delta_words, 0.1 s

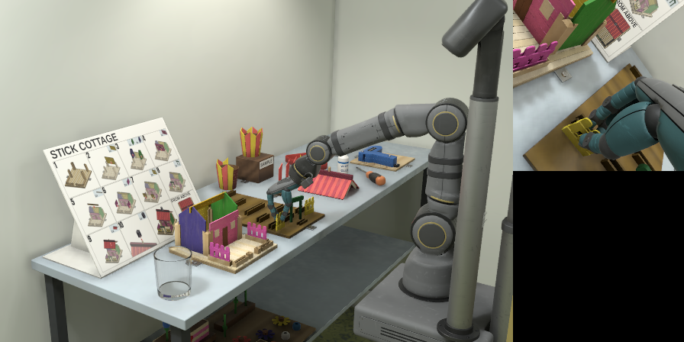R 60 617 1561, 0 100 0, -92 0 40, 1, tips 13 29 105, 18 44 105, 3 42 105. Base. Camera 653, 0 30 95, 100 0 0

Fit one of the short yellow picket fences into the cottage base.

R left 2 up 31 near 4 cw 1 close 1t500506498i500497499m500498499 B500500500
